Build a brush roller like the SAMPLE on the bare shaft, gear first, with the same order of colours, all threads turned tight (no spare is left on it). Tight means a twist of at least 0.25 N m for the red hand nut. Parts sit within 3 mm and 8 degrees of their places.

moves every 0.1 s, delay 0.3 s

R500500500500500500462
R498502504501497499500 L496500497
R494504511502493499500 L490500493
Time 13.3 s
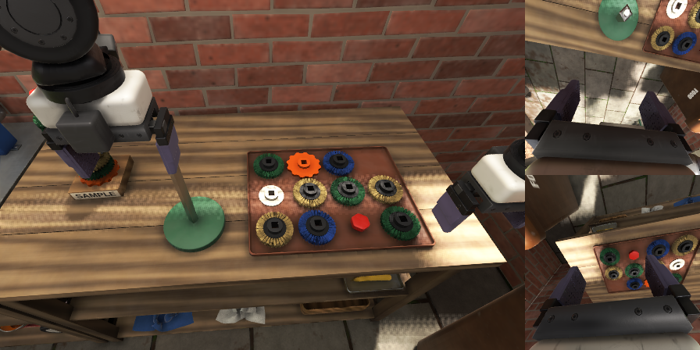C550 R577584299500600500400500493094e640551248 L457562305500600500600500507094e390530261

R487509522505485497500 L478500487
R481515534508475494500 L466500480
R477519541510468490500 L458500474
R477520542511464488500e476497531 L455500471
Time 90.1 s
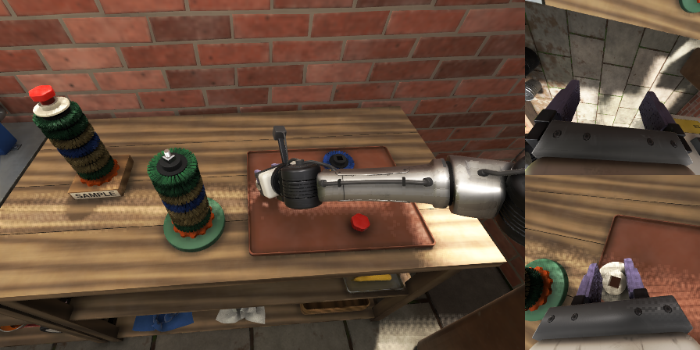C550 R500619354468564570591500542036e585559294 L397561266500600500600500507094e352553209

R478453489500516500500
R475454488500517500500
R473456487500517500500
R470460486500516500500
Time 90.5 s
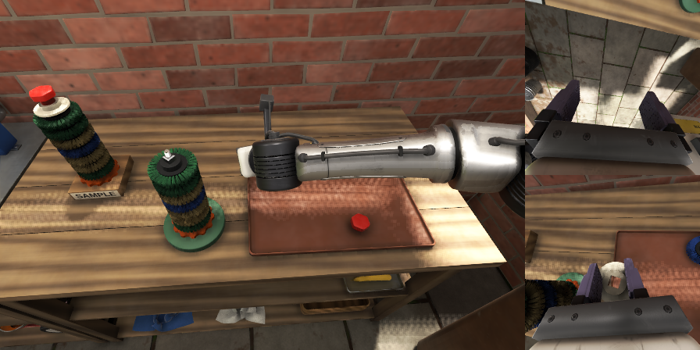C550 R492598350483564575598500522036e574546293 L397562266500600500600500507094e352553209

R466463484500515500500
R461469483500514500500
R458476482500512500500e445486488
R458489483500509500500
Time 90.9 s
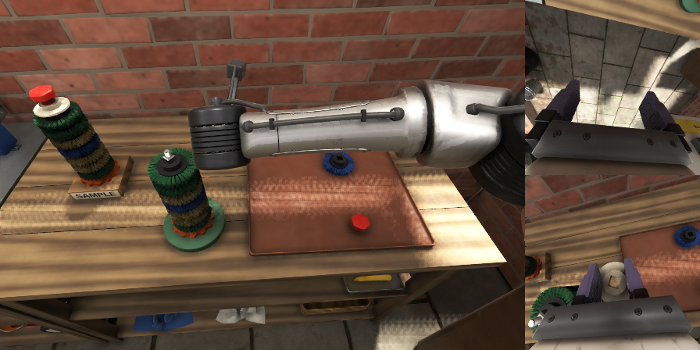C550 R481580344501564577600500498036e556537291 L397562266500600500600500507094e352553209

R461498485501505500500
R471505489
R483506494500501500500
R493504498
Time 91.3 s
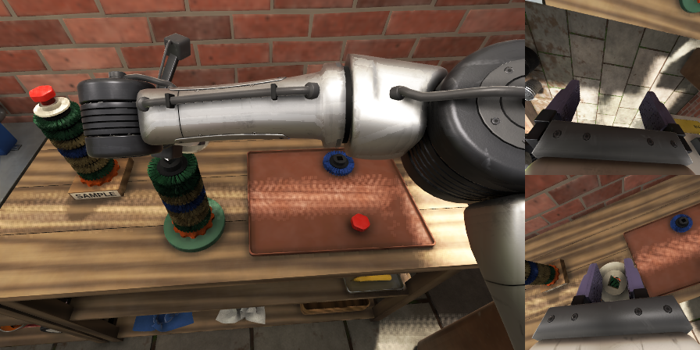C550 R464572337513565575598500482036e535534287 L397562265500600500600500507094e352553209

hold
R500500500
hold
hold
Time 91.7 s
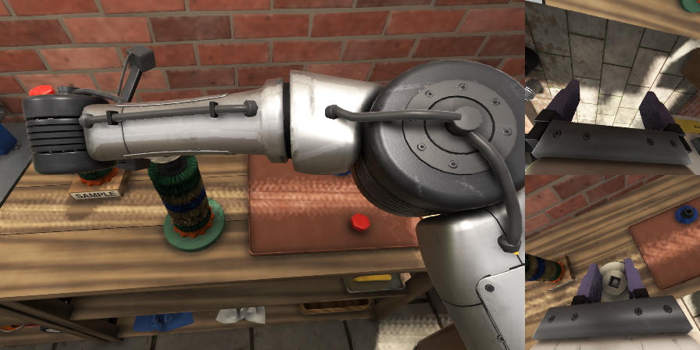C550 R457574334515564575598500481036e530536286 L397562266500600500600500507094e352553209

R500504501
R501507501
R501509501
R500510500
R500510500
R500509500
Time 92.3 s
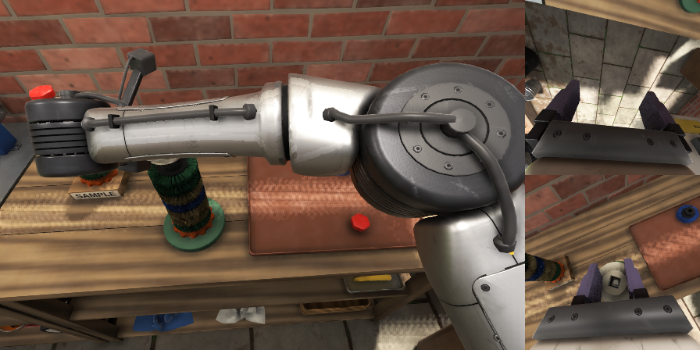C550 R457576334515564575598500481036e531537286 L397562265500600500600500507094e352553209

R500507500
R500505500500500500514
R500503500
hold
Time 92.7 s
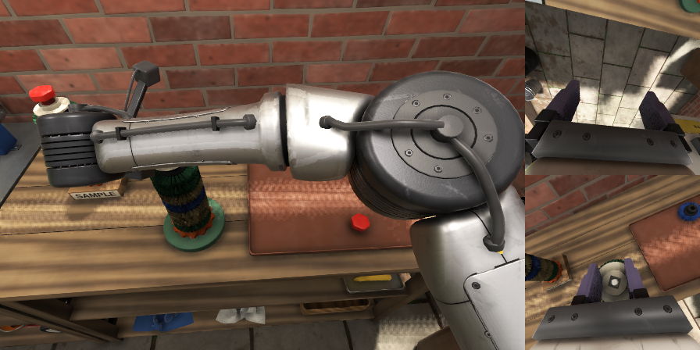C550 R457580334515564575598500481036e530539287 L397562265500600500600500507094e352553209

R500501500
hold
hold
hold
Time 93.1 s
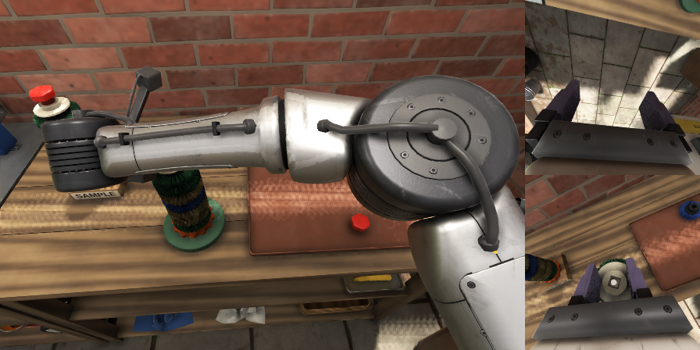C550 R457581334515564575598500481050e530539287 L397562265500600500600500507094e352553209

hold
R498497493500500500511
R498494485
R503492474
R511494468e512484497
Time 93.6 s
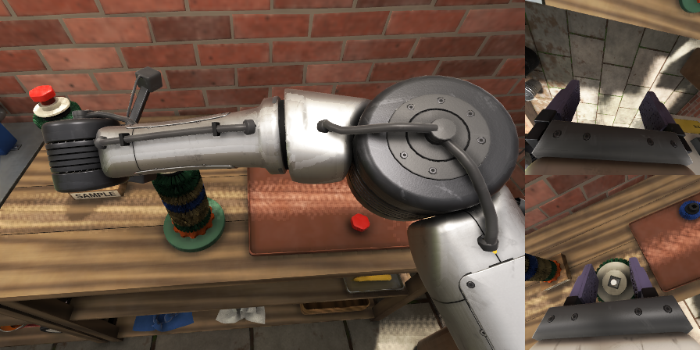C550 R457581334515564575598500481050e530539287 L397562266500600500600500507094e352553209

R526501470497500500500
R539510477494499500500
R549517487490499500500
R551521494488498499500
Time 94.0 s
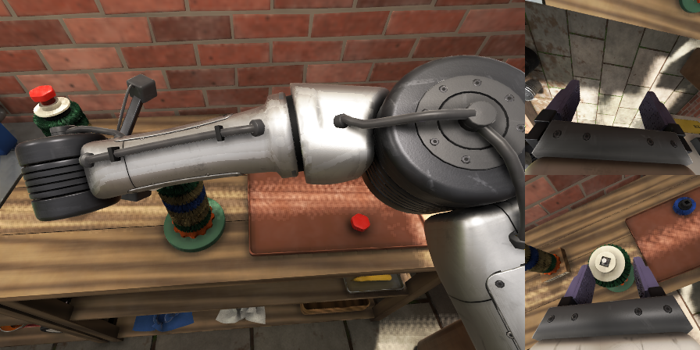C550 R462579322514565575598500481061e535534286 L397562265500600500600500507094e352553209

R551524499486498500500
R550525501485497500500
R550525503484497500500e554515503
R549525504484497500500e553516500
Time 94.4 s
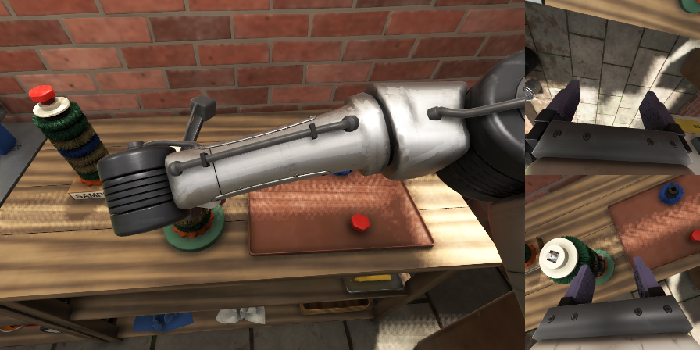C550 R482587318512576564599497485061e556537291 L396562265500600500600500507094e351553209

R548525505483496501500e552518497
R548526506483496501500
R547526507484496501500
R547526506484496502500
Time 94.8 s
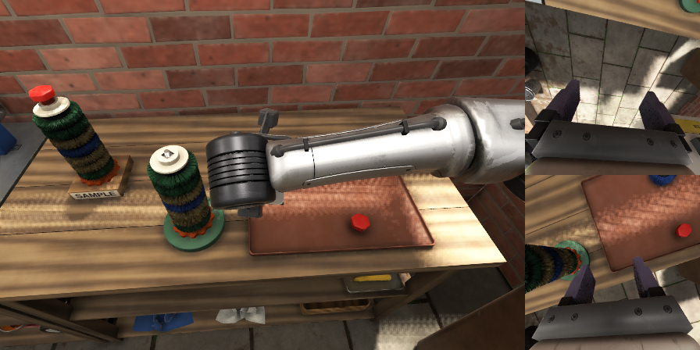C550 R502597320509589545599495491061e579544292 L397561265500600500600500507094e352553209

R547526507484496502500
R546526507485496502500
R546527507486496502500e532518487
R545527507487497502500
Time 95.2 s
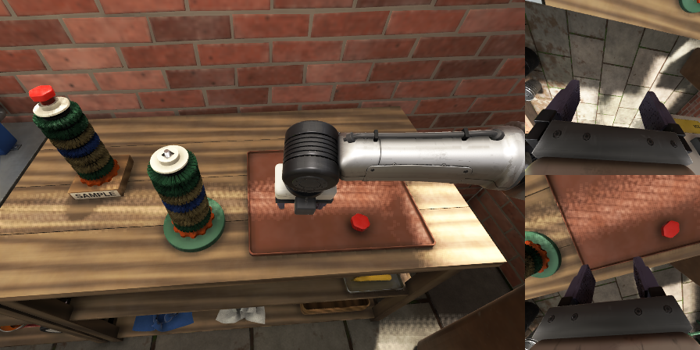C550 R522608323504597524600496498061e598553288 L397561265500600500600500507094e352553209

R546527508489497502500
R545528507491497501500
R542527506494498501500
R536525505498500500500
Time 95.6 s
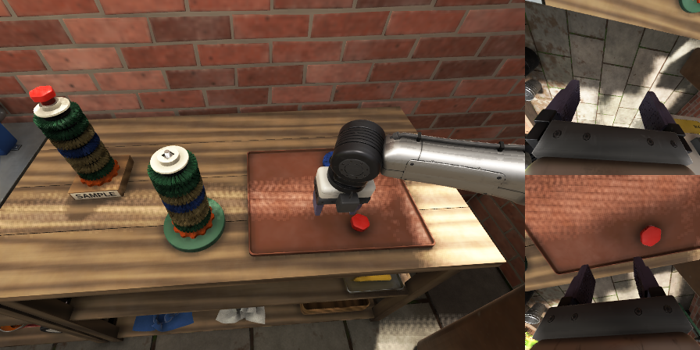C550 R541620326501600505600499504061e611562282 L397562266500600500600500507094e352553209

R526519503
R516512501e506502495
R507506501
hold
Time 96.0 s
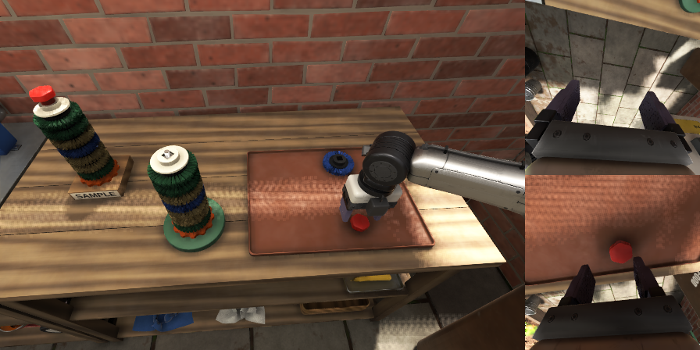C550 R556630328500600500600500505061e618568277 L397562265500600500600500507094e351553209

hold
hold
R499508501
R499516502500499500500
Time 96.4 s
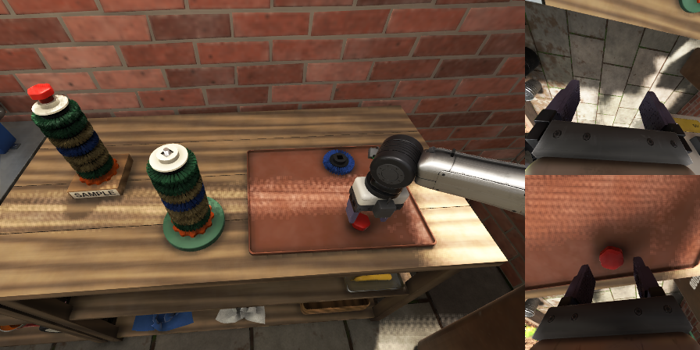C550 R558630328500600500600500505061e619566277 L397560266500600500600500507094e352553209

R500521502
R500519501500499500460
R500513501500499500460
R500506500500500500460
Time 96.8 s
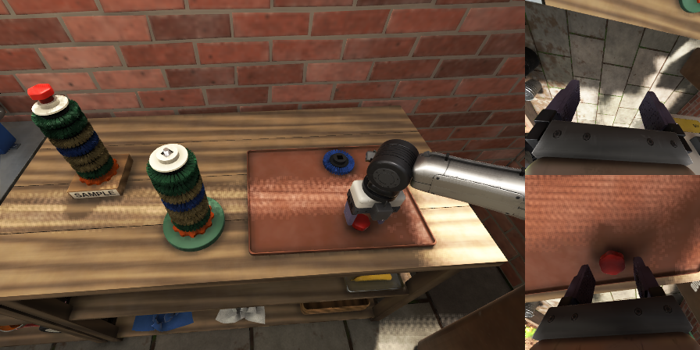C550 R558636329500600500600500506061e618569277 L397560265500600500600500507094e352553209

R500502500500500500460
R500500500500500500460
R500500500500500500490
R499500500500500500490
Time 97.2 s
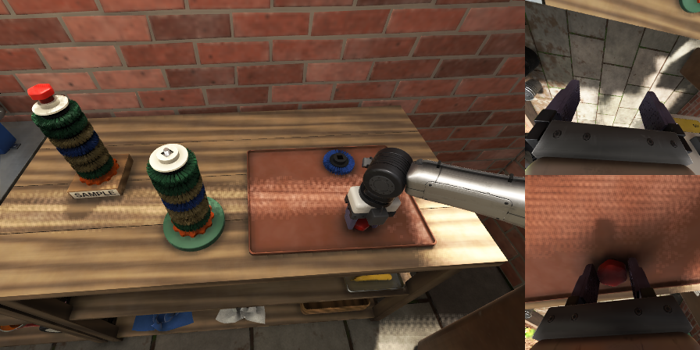C550 R558639329500600500600500506043e618571278 L397560266500600500600500507094e352553209

R499500500500500500490
hold
hold
hold
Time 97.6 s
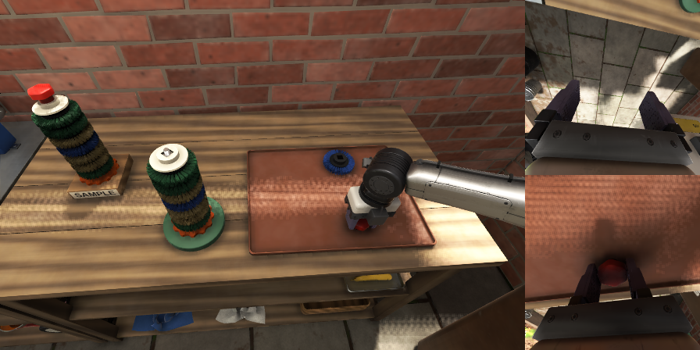C550 R558639329500600500600500506041e618571278 L397561266500600500600500507094e352553209

hold
R500493500
R498483500
R492469501
R484459501e492479505
R475455501500498500500e487477508
R469456500500496500500e483478510
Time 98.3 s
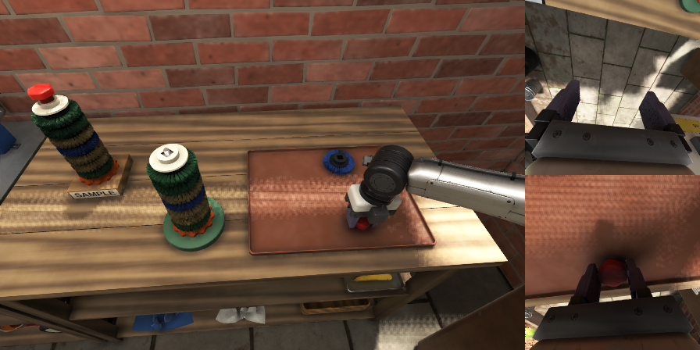C550 R557635329500600500600500506041e618568278 L397561265500600500600500507094e352553209

R465459500500494500500e477480513
R462461500500492500500e475480513
R460463501500490500500e471481514
R459466501500489500500e468482514
